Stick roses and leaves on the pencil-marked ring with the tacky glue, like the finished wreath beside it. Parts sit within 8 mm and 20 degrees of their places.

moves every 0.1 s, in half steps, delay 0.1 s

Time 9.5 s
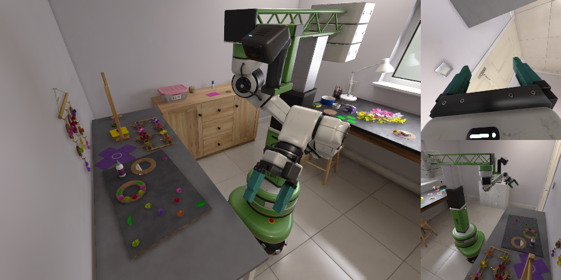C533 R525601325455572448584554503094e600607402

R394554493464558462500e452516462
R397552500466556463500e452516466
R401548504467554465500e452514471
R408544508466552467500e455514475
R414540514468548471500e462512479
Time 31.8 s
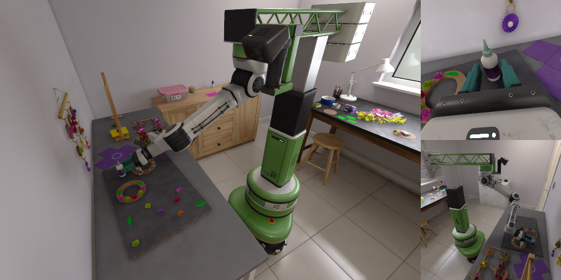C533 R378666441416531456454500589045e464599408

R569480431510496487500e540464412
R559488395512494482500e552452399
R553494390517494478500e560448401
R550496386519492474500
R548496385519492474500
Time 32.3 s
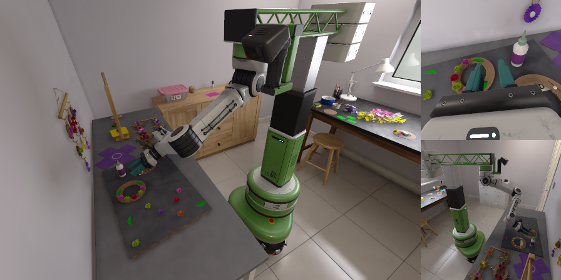C533 R396662425422546457451498587034e475590387

R545496386518492476500
R545496386518492476500
R545498386517492473500
R544498385517492473500
R544500385516492475500
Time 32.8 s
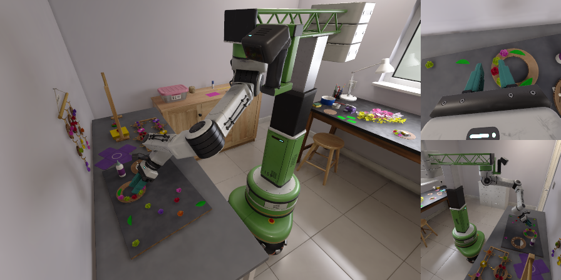C533 R408661395438569462444496583034e493574368

R544500385516492475500
R543500386517490473500
R542502388517490473500
R538504395516490475500
R533508404514492478500
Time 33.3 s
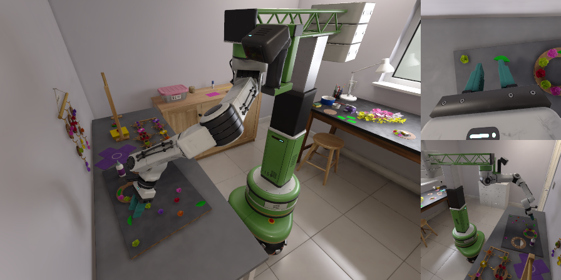C533 R420662365460586470437498577034e504559361

R522514423511494484500
R515520444509496489500
R505522471
R499518486
R497510498498500499500
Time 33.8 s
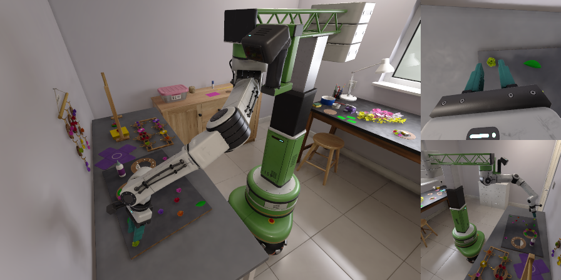C533 R425666346473593476432499574034e508563360

hold
hold
hold
R497516498
R493532496e484524507
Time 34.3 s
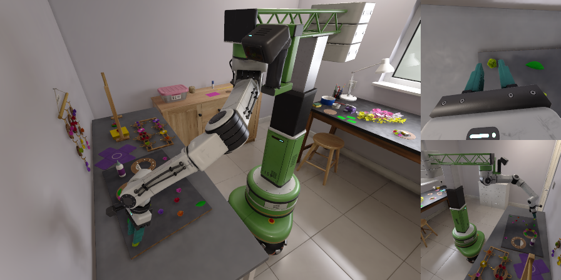C533 R424667346474593475432500574034e507564361

R491540495e481530510
R492536493
R494526494
R495514497
R498504499
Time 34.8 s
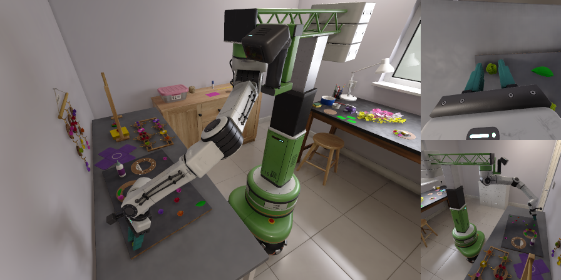C533 R422676344474593476432500574034e504571363

hold
hold
R500498500500500500486
hold
hold
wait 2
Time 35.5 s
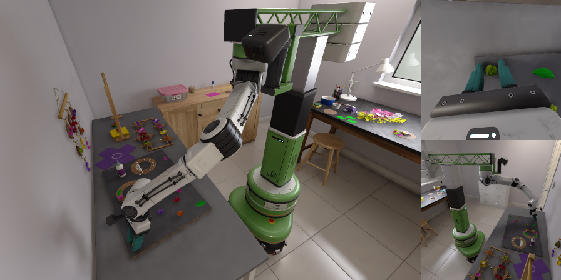C533 R422677344474593476432500574034e504572363

hold
hold
hold
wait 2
R502484501
R501468507500502500500
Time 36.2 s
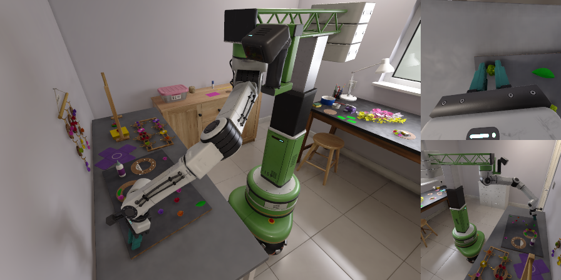C533 R422677344474593476432500574021e504572363

R496460539500506500500
R492462580501512498500e487454499
R486468611502518497497e474454506
R487478626502524497496e466464511
R488486633502528497509e462474515
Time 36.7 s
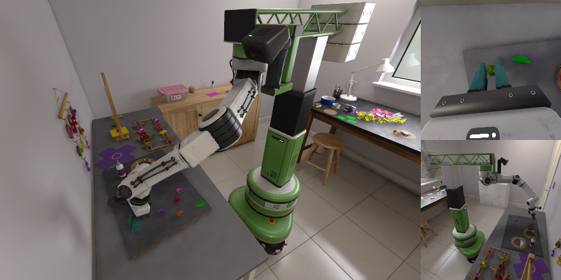C533 R421668359473594478439501579021e502563362

R488488633502528497500e457484520
R485490634502528497500e452492524
R485492634501528498500e448494528
R487494630501528498500e446498532
R493496583503518499500e466496520
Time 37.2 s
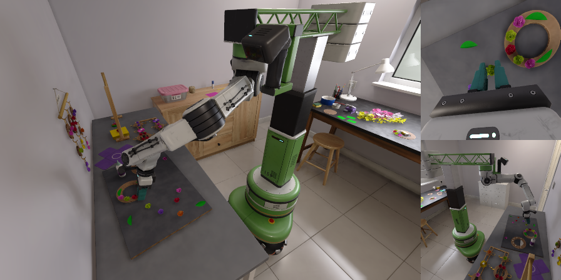C533 R417665394470595486461501592020e490558368

R497498530e490500506
R500498500500500500500
hold
hold
hold
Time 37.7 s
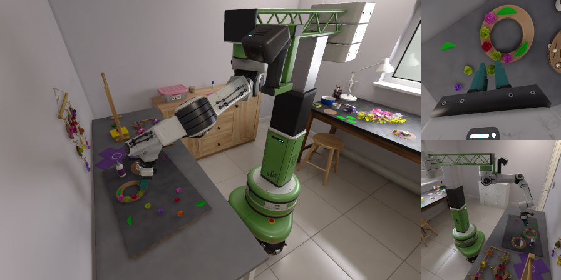C533 R416664404470595489468501595021e485558371

R499498513500504500500
R498498533500508500500
R494496561500514500500
R492496585500518500500
R490496604500522500500
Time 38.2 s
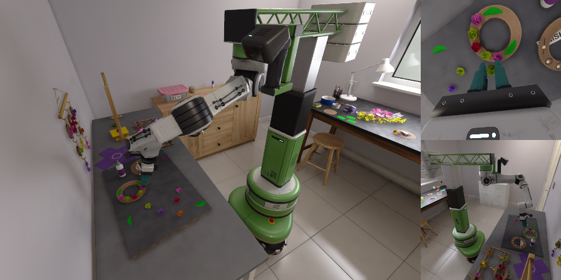C533 R415664413469595492476501597021e483558373

R489496613500522500500e444506547
R488498615502524501500e443508553
R488500615502524501500e443508557
R489506606500522500500e448514556
R490510595499520502500
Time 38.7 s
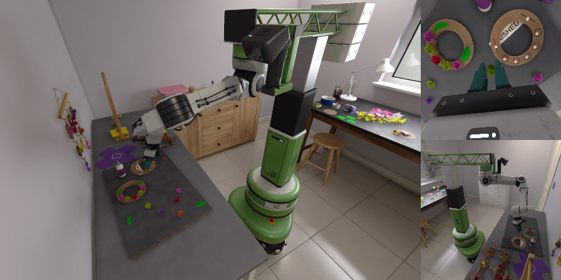C533 R412664443468595499496500600021e469560385

R493516574501516503500
R495524554502512501500
R498524529
R500520509
R500510500
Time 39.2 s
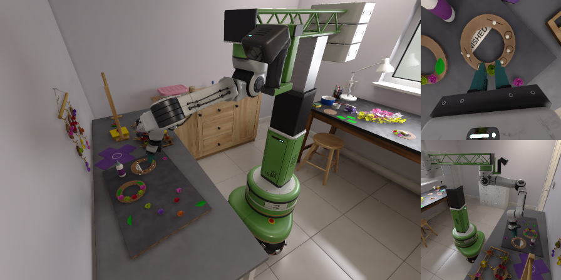C533 R411669458467594502507500600021e461566395

hold
hold
hold
R502512501
R502522501
R502526501
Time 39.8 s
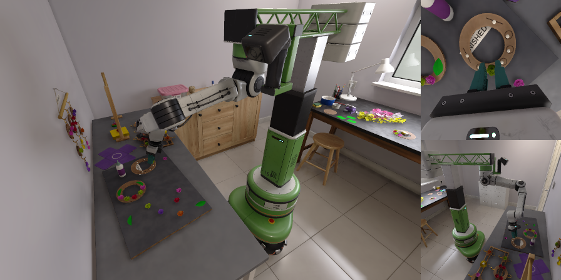C533 R410671458467594503507500600021e461568396

R500520500
R500512500
R500506500500500500513
hold
hold
